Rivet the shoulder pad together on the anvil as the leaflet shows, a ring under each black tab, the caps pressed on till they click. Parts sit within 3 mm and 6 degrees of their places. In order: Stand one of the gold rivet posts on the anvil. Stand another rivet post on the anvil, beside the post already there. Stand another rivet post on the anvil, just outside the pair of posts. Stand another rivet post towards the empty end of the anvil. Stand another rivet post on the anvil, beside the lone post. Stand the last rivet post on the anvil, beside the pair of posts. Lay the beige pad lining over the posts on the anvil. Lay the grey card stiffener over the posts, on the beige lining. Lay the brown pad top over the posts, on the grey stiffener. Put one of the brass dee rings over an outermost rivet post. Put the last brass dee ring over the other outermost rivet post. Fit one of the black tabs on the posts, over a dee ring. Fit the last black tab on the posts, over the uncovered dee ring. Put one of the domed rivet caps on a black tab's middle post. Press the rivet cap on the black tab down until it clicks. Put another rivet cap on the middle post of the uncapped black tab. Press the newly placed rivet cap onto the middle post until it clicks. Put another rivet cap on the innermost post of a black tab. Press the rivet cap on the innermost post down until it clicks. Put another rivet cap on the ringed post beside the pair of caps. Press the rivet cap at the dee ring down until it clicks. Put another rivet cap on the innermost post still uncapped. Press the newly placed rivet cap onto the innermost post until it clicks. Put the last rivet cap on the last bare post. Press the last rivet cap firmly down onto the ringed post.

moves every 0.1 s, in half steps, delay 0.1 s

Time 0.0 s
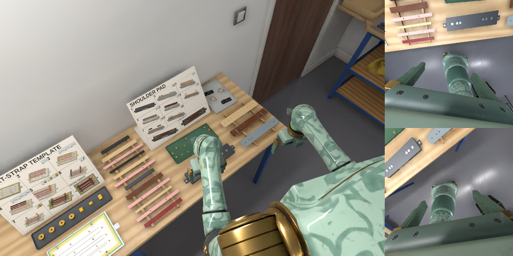C556 R588742384499600501596501530110e622691319 L505740352500600499595501531110e512692281

hold
L500496502
L500486515504502499500e490498509
L499470535510508499500e474494519
L497450554515512500500e458486531
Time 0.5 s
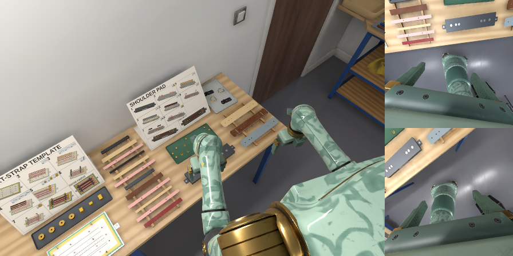C556 R588742384499600500596501530110e621691319 L504738355500600501596500529110e512692282

L497430569518516499500e445478543
L497410579522520498500e431468553
L499396579523524500500e418458558
L499386568519528501500e408442560
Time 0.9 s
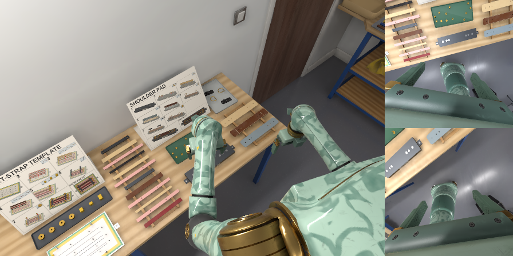C556 R588742384499600501596501530110e622691319 L504718372501598518599497514110e496685294

L497382554515530502500e402428560
L492382535512528505500e398412555
L485388514504526507500e400400544
L476396494498522507500e405388530
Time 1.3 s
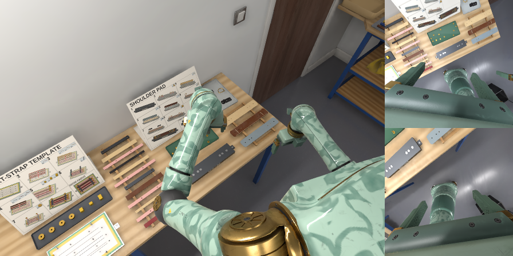C556 R587742384499600500595501530110e621691319 L503696381501597526600500495110e480673303

L466406473491516506500e409382515
L458418457485510506500e418382500
L453426446483504504500e429386487
L451434438480498503500e440394476
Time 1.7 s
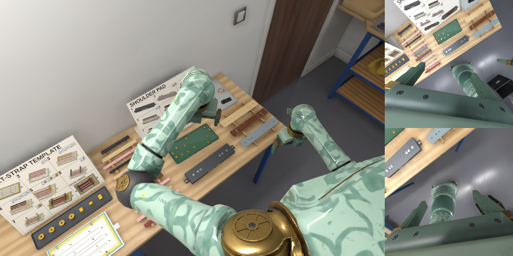C556 R587742384499600500596501530110e622691319 L496677375498598520599505485110e461649307

L452442434480494501500e450406465
L459450434481492499500e459420459
L466458440483490496500e470436462
L475468449484490496500e480452468
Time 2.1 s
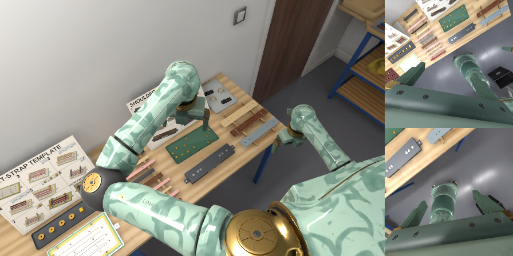C556 R587742384499600500595501530110e622691319 L486665360498600506599503489110e449626298

L483476459489490497500e485462473
L489484474493494498500
L495492487
L499496496498500499500
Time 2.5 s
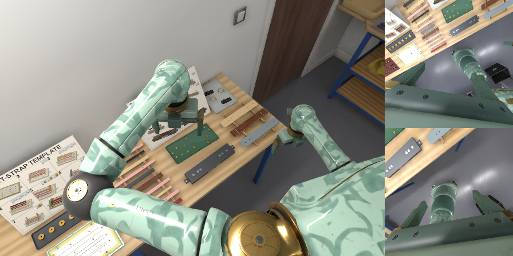C556 R587742384499600501595501530110e621691319 L483661354500600501600500494110e446621293

hold
hold
hold
hold
R503498503502498500500
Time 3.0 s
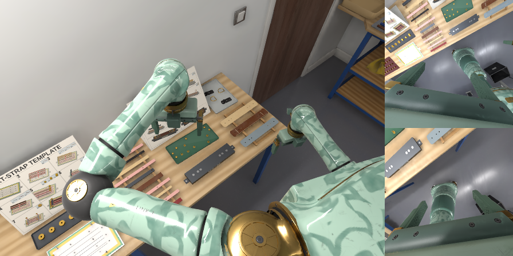C556 R587742384499600500596501530110e621691319 L483661354500600500600500493110e446621293

R505496511507496496500
R505494521511494493500
R508492531516490490500e505496511
R510490541522486488500e507496511
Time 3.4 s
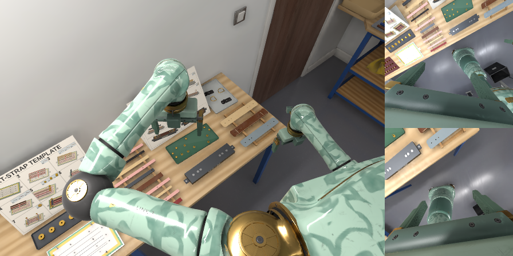C556 R588742387503600506594495533110e623691320 L483661354500600500600500493110e446621293

R511484551525482485500e512498514
R511478559531478482500e515498519
R511470567536474479500e520498522
R510464574539470476500e522496523
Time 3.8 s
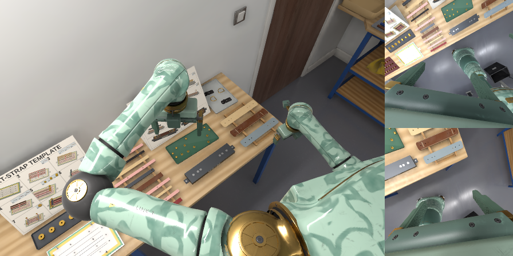C556 R590738399512595527587477543110e625691323 L483661354500600500600500493110e446621293

R508454581544464470500e525496527
R501442586547460467500e528494528
R493430586552454462500e530492530
R482420583555448455500e533490531
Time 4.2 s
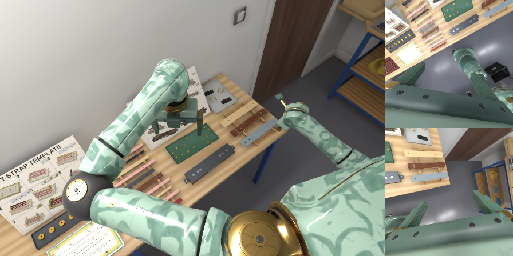C556 R591725418520573565560439551110e631689331 L483661354500600500600500493110e446621293

R470412576558442450500e535488532
R457406565558438444500e539486531
R440404548560434437500e539484533
R424410525562430429500e544482534
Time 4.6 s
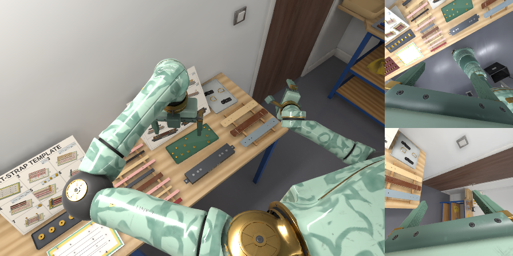C556 R583708431509538592515408537110e636687336 L483661354500600500600500493110e446621293

R412424502563426422500e546478534
R403444477563424414500e548474533
R401472451565422407500e550472535
R405504427566420403500e552468534
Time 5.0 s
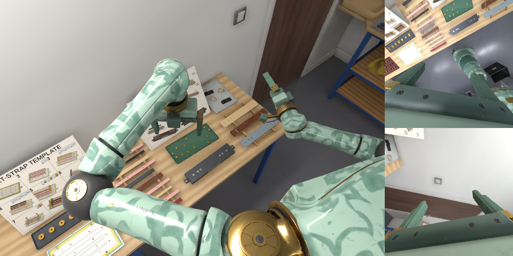C556 R564694430467500594452414483110e645682343 L483661354500600500600500493110e446621293

R420536411565418399500e552462536
R443560405563416397500e553454540
R475572416556420401500e550448543
R500562436546426412500e544442545
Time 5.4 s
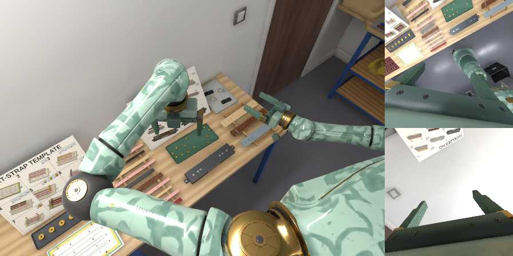C556 R549703411419505559441482421110e655675351 L483661354500600500600500493110e446621293

R519538460536436423500e538438546
R530514480527446433500e532436546
R535488491520452441500e527434543
R543470497515458447500e524434537
